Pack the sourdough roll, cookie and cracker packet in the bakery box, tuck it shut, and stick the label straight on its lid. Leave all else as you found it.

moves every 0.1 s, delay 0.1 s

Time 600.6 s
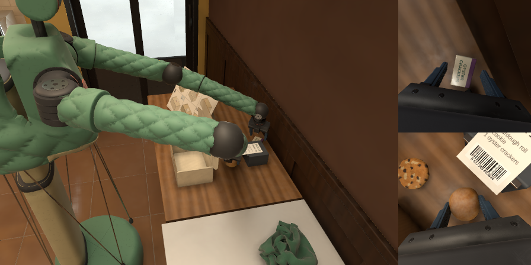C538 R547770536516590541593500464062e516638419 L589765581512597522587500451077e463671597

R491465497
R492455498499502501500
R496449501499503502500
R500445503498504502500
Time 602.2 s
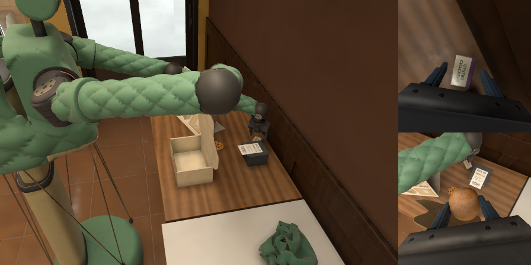C538 R535683539528591530573500431062e507588405 L589765581512597522587500451077e463671596

R454466504497515498500e497474519
R450481503497516497500e500480525
R447497503498515497500e504488531
R448514502498514498500e509497536
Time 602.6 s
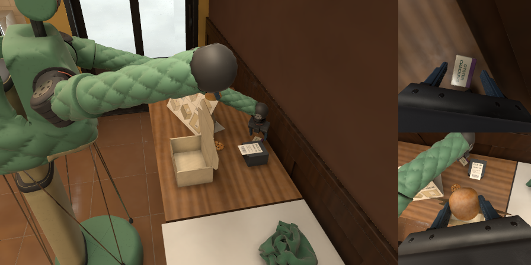C538 R516672540537591520555495417062e504575411 L589765581512597522587500451077e463671596

R455530500499512498500e513509538
R464541499501510498500
R470548499502509498500
R478552500502508498500
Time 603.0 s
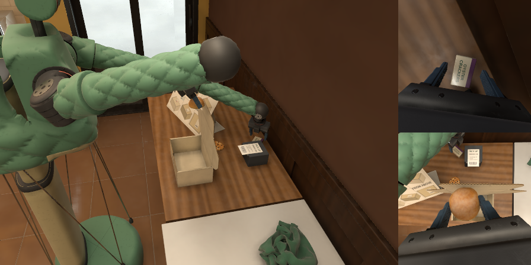C538 R498686540543589513540494409062e508577426 L589765581512597522587500451077e463671595

R485555501502507498500
R491555503503506499500e515546523
R496555504503506500500e512546520
R501555504502506500500
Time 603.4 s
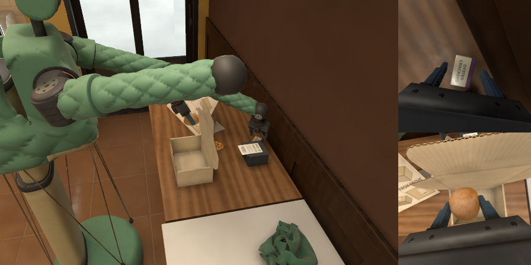C538 R493710541546588512530497405062e516594438 L589765581512597522587500451077e463671596

R504556504502506501500
R506549504502505501500
R505536504501503501500e504544497
R503522503501502500500e502541490
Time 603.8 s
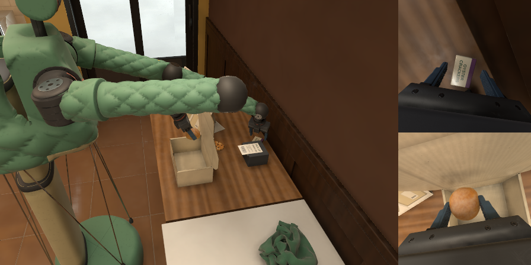C538 R496733543546588510522499402062e519613445 L589765581512597522587500451077e463671596

R500509501
hold
R498497501
hold
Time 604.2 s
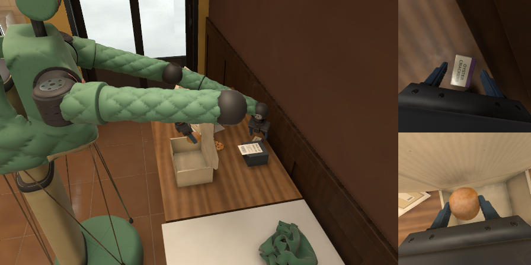C538 R497737543546588510521500402062e520623442 L589764581512597522587500451077e463671596

hold
R500506500 L499507502
R500514501 L499516505
R501522501 L498518505501499499500
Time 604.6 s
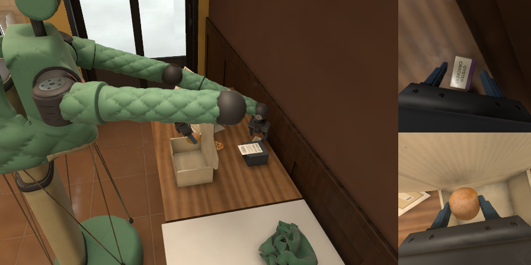C538 R497739543546588510521500402062e520624442 L590767582512597522587500451077e464672594

R502527501 L497512504
R501531501 L494505502500500500500
R501531502500500500500 L493499501
R501532502e497537495
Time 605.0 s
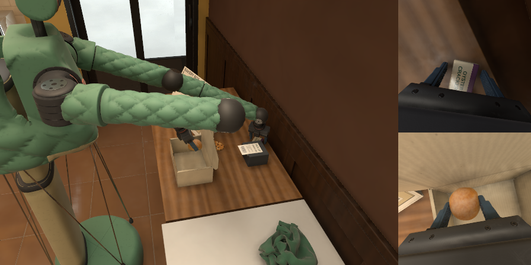C538 R498752543546588510521500402062e520632444 L590773583512597523587501451077e464675586

R502530501e495541492 L494495500
R501526500e496530497
R500521500
R500517501
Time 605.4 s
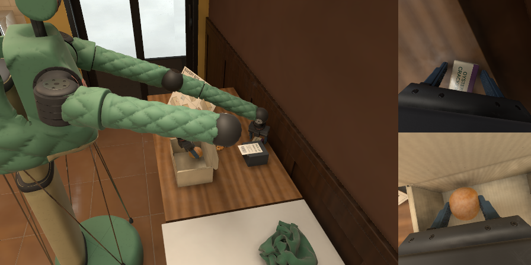C538 R499764544546589510521500402062e518646443 L591773583512597523587501451077e464675586

R500512501
R500509501
R499506500
R498503500
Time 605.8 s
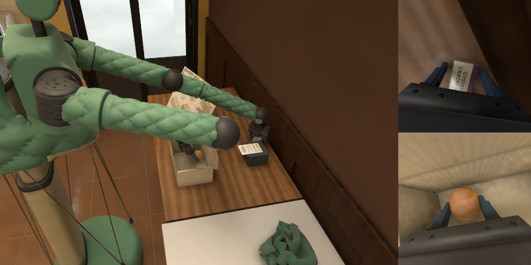C538 R500770544546588510521500402062e518650444 L591773583512597523587500451077e464675586

hold
hold
hold
hold
R499498501500500500522 L494496500500500500496
